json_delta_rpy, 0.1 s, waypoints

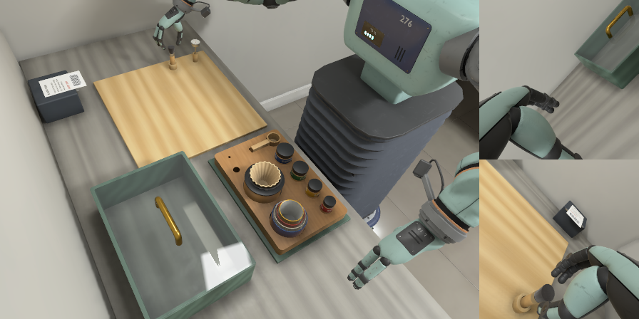R 449 -496 866, 0 0 -100, 100 -9 0, 36, tips 13 15 104, 20 63 105, 6 64 105. L 479 381 1000, 0 0 -100, -100 0 0, 81, tips 13 10 103, 18 -89 104, 3 -89 105. Base. Camera 815 417 1529, -37 -49 -79, -85 53 8

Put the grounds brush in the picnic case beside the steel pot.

{"right": {"position": {"x": -0.4, "y": -0.2, "z": -24.5}, "grip": 0.41, "thumb": {"thumb_x": 0.0, "thumb_y": 3.0, "thumb_z": 0.0}, "index": {"index_x": 0.0, "index_y": -3.0, "index_z": 0.0}, "middle": {"middle_x": 0.0, "middle_y": -2.0, "middle_z": 0.0}}, "left": {"position": {"x": -0.2, "y": 0.7, "z": -0.7}, "rotation": {"roll": 0.0, "pitch": -0.1, "yaw": 0.0}}, "base": {"forward": 0.1, "left": 0.1, "turn_left": 0.0}}
